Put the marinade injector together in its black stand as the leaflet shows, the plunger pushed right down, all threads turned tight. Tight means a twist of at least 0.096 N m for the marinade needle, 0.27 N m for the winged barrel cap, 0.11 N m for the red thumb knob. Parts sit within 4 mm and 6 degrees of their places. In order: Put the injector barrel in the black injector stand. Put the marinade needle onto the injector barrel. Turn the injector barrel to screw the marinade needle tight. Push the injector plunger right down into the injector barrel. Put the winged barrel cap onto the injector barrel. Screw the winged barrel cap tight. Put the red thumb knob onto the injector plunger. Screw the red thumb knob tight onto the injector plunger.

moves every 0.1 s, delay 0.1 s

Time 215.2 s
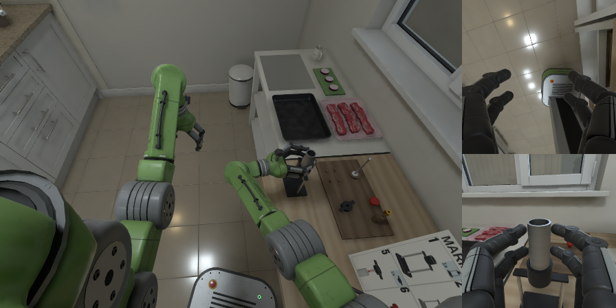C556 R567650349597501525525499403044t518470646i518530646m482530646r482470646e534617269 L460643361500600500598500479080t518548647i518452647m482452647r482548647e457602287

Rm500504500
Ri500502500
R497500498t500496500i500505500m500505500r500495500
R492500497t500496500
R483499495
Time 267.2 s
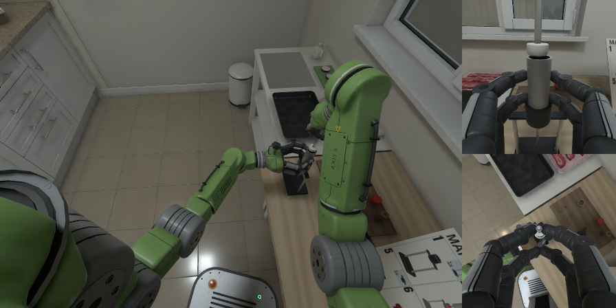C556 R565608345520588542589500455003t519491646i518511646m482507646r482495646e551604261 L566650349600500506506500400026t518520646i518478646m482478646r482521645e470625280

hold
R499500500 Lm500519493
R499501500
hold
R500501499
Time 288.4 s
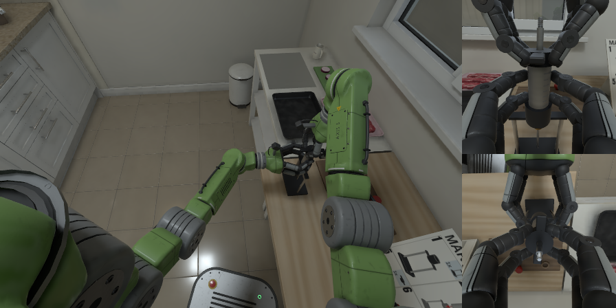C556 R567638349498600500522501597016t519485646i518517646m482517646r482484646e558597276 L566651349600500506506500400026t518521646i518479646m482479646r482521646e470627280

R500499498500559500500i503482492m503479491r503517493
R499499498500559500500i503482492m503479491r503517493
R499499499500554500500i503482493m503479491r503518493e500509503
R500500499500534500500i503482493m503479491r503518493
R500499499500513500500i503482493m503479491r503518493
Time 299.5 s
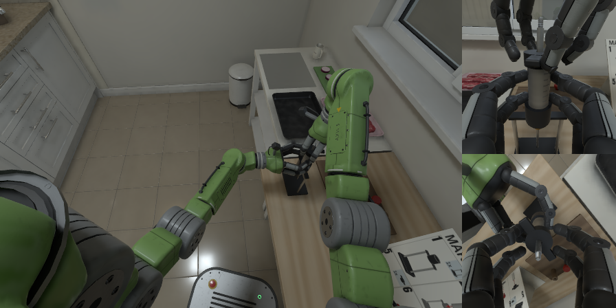C556 R567637349498600500577501564040t519471647i518528646m482528647r482472646e558600276 L566650349600500506506500400026t518521646i518479645m482479646r482521646e470627280

R499486499501465500500m500498500e500481499 Le500501501
R499486498501444500500t499501500m500499500e500476498 Le500502501
R499491498500440500500t499500500
R500496499500440500500m500501500
R499498500500439500500
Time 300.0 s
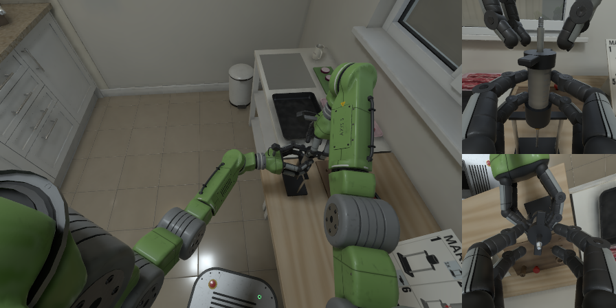C556 R567634349498600499497501600039t518472647i518528646m482527647r482472646e558591276 L566651349600500506506500400026t518521646i518479645m482479646r482521646e470628280

R499499499500440500500e499493501
R499499499500440500500e499498502
R500499499500440500500e500501502
R500499499500440500500
R499499499501440500500e499500501
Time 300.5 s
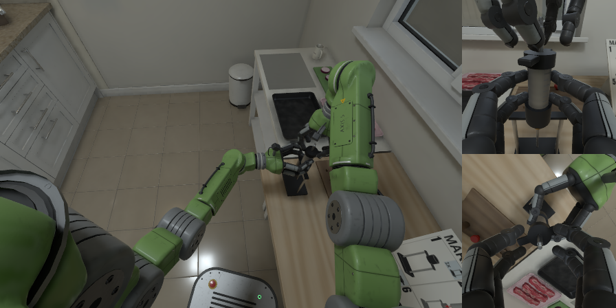C556 R568633349500600498405500532040t518472647i518528646m482528647r482472646e558589276 L566651349600500506506500400026t518521646i518479645m482479646r482521646e470628279

R499499499501439500500e499503501 Li500518493
R499500498500439500500
R499499499500440499500
R499499499500440500500e499505501 Le502492504
R499499498500440500500
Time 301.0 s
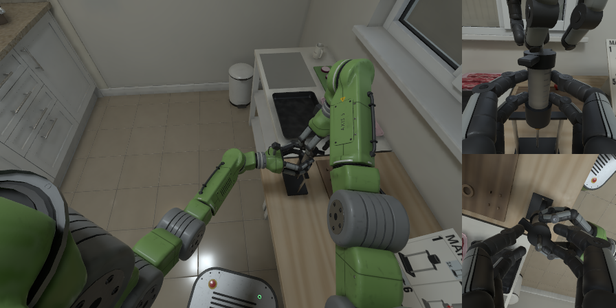C556 R567633349501600499422500437040t518472647i518528646m482528647r482472646e557588275 L566650349600500506506500400026t518521646i518479645m482479646r482521646e470628280

R500500498500440500500e500504499
R499500498500440500500e500503499
R500499499501440500500e500503499
R500498499501440500500e501501499
R500499499500440500500e501502501 Le501496503
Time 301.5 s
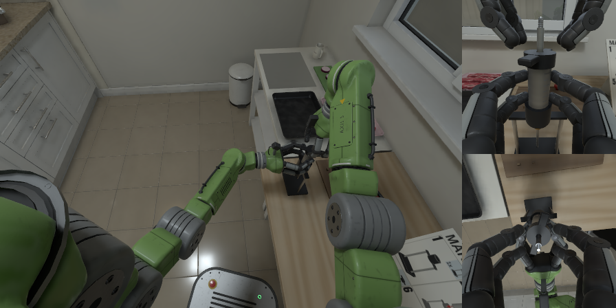C556 R567632349501600501531501405040t518472647i518528646m482528647r482472646e557589274 L566650349600500506506500400026t518521646i518479645m482479646r482521646e470627280

R499499499500440500500e501503502
R499499499500440500500e501502501
R500500498500444500500
R500499499500464500500
hold
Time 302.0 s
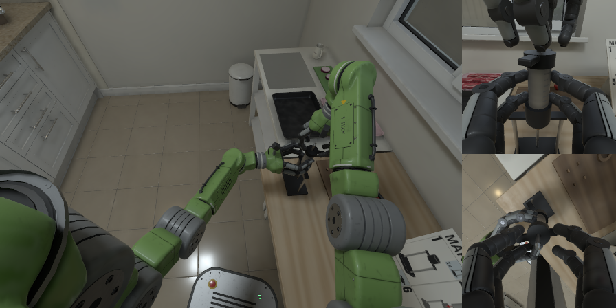C556 R567633349500600501593500463040t518472647i518528646m482528647r482472646e557589274 L566650349600500506506500400026t518521646i518479645m482479646r482521646e470627280

R499499499501498500500 Li499517494m499518493
hold
hold
R500505499500497500500t500503500i500498500m500497500r500503500
R499510499500493500500t500505500i500495500m500495500r500505500
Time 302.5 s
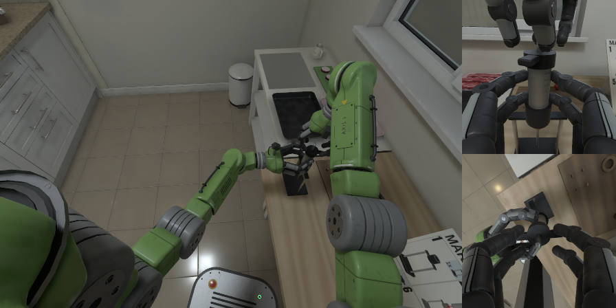C556 R567634349500600502594501466037t518474647i518527646m482527647r482473646e557589274 L566650349600500506506500400026t518521646i518479645m482479646r482521646e470627280

R499511499t500505500
R500509499500499500500t500505500i500495500m500495500r500505500
R500506499500508500500t500505500i500495500m500495500r500505500
R499502498500518500500t500505500i500495500m500495500r500505500
R499499499500535500500t501500500i500495500m500495500r500505500
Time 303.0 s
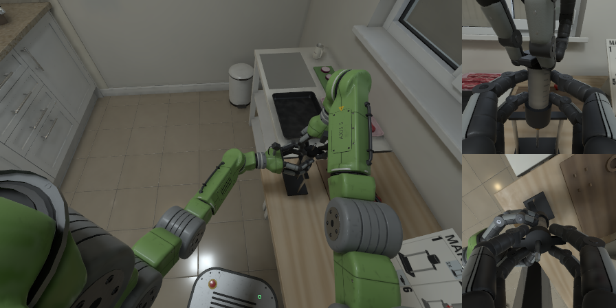C556 R567638349500600501590501457024t518480647i518520646m482520647r482480646e557592273 L566650349600500506506500400026t518521646i518479645m482479646r482521646e470627280

R499500499500549500500t500499500i500495500m500495500r500505500
R499501499500557500500i500495500m500499500r500500499
R499502499500558500500t500507498i500492497m500492497r500508497
R500504499500558500500t500518493i500478490m500477490r500523490
R500505499500558500500t500527487i500466480m500465480r500536481e500507504
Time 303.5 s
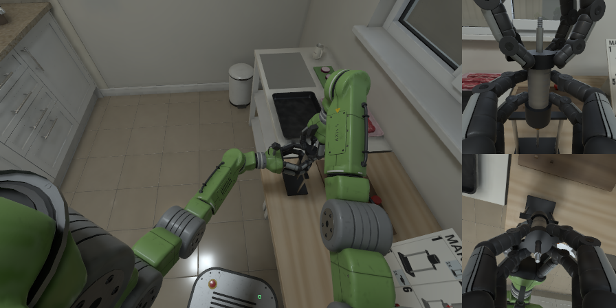C556 R567638349501600501514501401018t519482646i518517646m482517646r482482646e557598275 L566650349600500506506500400026t518521646i518478646m482479646r482521646e470627280

R499505499499558500500t500527486i500463478m500463478r500538478e500502503
R499505499499557500500t499525487i500464479r500536479e500501503
R500505499499558500500t499524488i500465480r500536480e500502502
R500505499499558500500e500502503
R500505498499558500500m500465480e500502502
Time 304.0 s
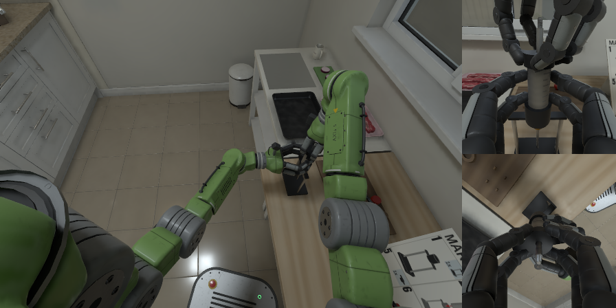C556 R567639350501600499415500448014t520485645i518516645m482515645r482484645e557598277 L566651349600500506506500400026t518520646i518478646m482479646r482521645e470627280

R500505498500558500500e500501501
R500505498500558500500e501500501
R500505498499558500500e501500502
R500505498499558500500e501503502
R500505498499557500500e501504501
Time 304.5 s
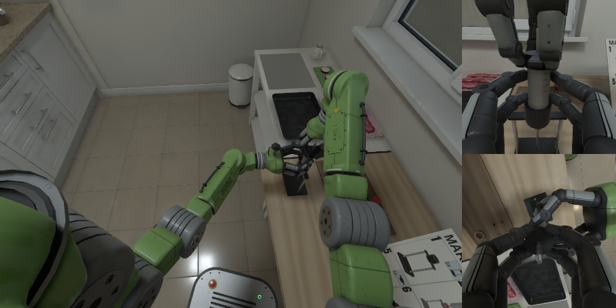C556 R568639350500600499413501549014t520485645i518516645m482515645r482484645e558598277 L566651349600500506506500400026t518521646i518478646m482479646r482521645e470627280

R499505498500557501500e501503501
R499505498500554501500e501501500
R500505498499535500500e500501500
R499505498499513500500
R499505498
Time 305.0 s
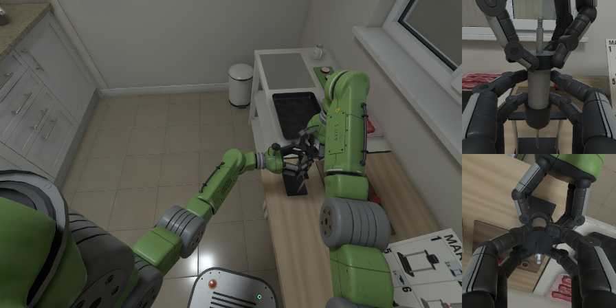C556 R567639350499600499458500591014t520485645i518516645m482515645r482484645e558598277 L566651349600500506506500400026t518521646i518478646m482479646r482521645e470627281

hold
R500505498499500501500 Lt500486495i499522491m499523491r499479491
R499505498499505501500 Lt500477490i499534483m499534483r499467483
R499505498500512500500t498523488i501465480m501464479r501536480 Lt500475488i499537481m499537480r499465481
R499505498500520500500i501465480m501465479r501536480e500503499 Le500501500
R499505498499527500500i501465480m501465480r501536480e500502500
